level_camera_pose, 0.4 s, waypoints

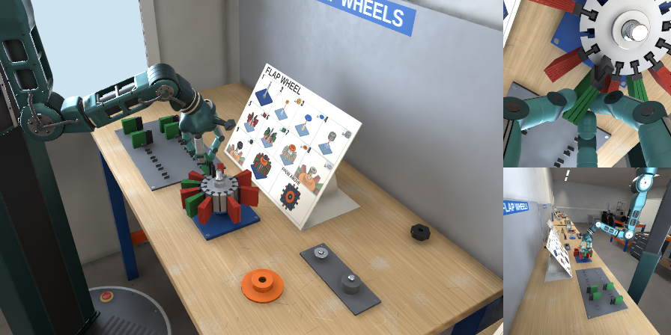R -123 639 980, 5 100 4, -85 6 -52, 12, tips 0 -20 153, 9 5 151, -10 6 151. Base. Camera 765, 0 56 83, 100 0 0
R469660495505600504415506448012t500500500i500500500m500500500 B500500500

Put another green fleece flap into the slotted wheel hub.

R465665491504600505432506427000t500515493i497492497m503490496
